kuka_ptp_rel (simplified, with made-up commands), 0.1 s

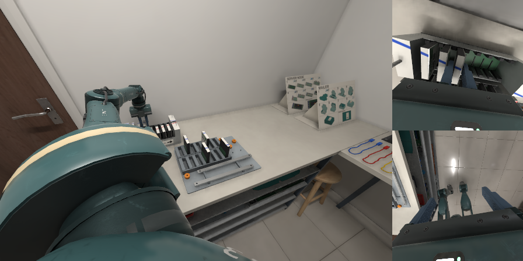R joints 114 37 -90 107 -67 98 -108, 397 -124 313, 0 0 -100, 0 -100 0, 110. L joints 92 90 -113 37 -74 78 20, 220 792 94, 0 0 -100, 97 -25 0, 21. Torso joints 391. Base. Head 54 36. Camera 81 70 534, 48 65 -59, 81 -59 0

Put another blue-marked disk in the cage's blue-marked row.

L: GRIP(29.3)
